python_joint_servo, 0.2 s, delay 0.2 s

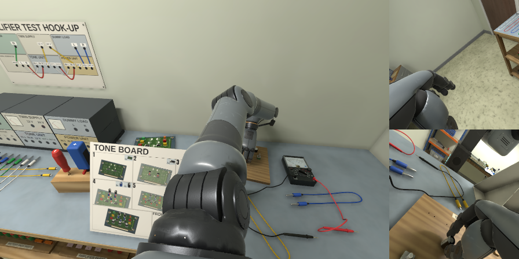R joints -29 95 -104 48 33 98 -22, -114 -677 42, 0 4 -100, 26 97 4, 2, tips 16 33 123, 25 59 125, 6 44 72, -13 40 65. L joints 55 74 -22 121 72 -96 51, 556 241 384, 0 0 -100, -100 0 0, 96, tips 17 13 122, 29 -106 123, 6 -107 125, -18 -107 121. Torso joints 686. Base. Head -83 35. Camera 60 -88 608, 10 -81 -58, -99 -12 0
right.servo_j([-0.509, 1.651, -1.820, 0.831, 0.570, 1.706, -0.388])
right.gripper.move(0.002)
right.move_thumb(0.016, 0.033, 0.123)
right.move_index(0.025, 0.059, 0.125)
right.move_middle(0.006, 0.044, 0.072)
right.move_ring(-0.013, 0.040, 0.065)
left.servo_j([0.962, 1.291, -0.379, 2.116, 1.260, -1.670, 0.895])
left.gripper.move(0.096)
left.move_thumb(0.017, 0.013, 0.122)
left.move_index(0.029, -0.106, 0.123)
left.move_middle(0.006, -0.107, 0.125)
left.move_ring(-0.018, -0.107, 0.121)
torso.move(0.686)
base.move(0.000, 0.000, 0.000)
head.move(-1.450, 0.619)

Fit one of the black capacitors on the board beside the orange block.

right.servo_j([-0.513, 1.776, -1.810, 0.948, 0.511, 1.702, -0.443])
right.gripper.move(0.000)
right.move_thumb(0.018, 0.041, 0.121)
right.move_index(0.024, 0.050, 0.121)
right.move_middle(0.006, 0.044, 0.068)
right.move_ring(-0.013, 0.040, 0.060)
left.servo_j([0.964, 1.290, -0.381, 2.114, 1.259, -1.670, 0.894])
head.move(-1.447, 0.619)
